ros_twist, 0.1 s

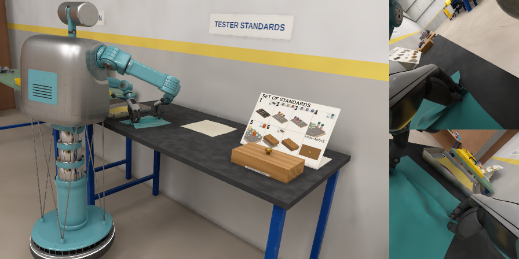R 465 -292 14, 0 0 -100, 37 93 0, 3, tips 16 42 121, 21 58 123, 4 61 124. L 284 -222 17, -1 -1 -100, 37 93 -1, 0, tips 15 -38 125, 22 -52 126, 4 -52 126. Base. Camera -1222 -1170 548, 89 33 -30, 37 -93 8

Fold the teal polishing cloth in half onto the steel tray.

right_twist: {linear: {x: 0.000, y: 0.000, z: 0.000}, angular: {x: 0.00, y: 0.00, z: 0.00}}
right_gripper: {position: 0.009}
right_thumb: {thumb_x: -0.004, thumb_y: -0.021, thumb_z: 0.004}
right_index: {index_x: 0.000, index_y: 0.017, index_z: 0.002}
right_middle: {middle_x: 0.000, middle_y: 0.000, middle_z: 0.000}
left_twist: {linear: {x: 0.000, y: 0.000, z: 0.000}, angular: {x: 0.00, y: 0.00, z: 0.00}}
left_gripper: {position: 0.000}
left_thumb: {thumb_x: 0.000, thumb_y: 0.000, thumb_z: 0.000}
left_index: {index_x: 0.000, index_y: 0.000, index_z: 0.000}
left_middle: {middle_x: 0.000, middle_y: 0.000, middle_z: 0.000}
cmd_vel: {linear: {x: 0.000, y: 0.000}, angular: {z: 0.00}}
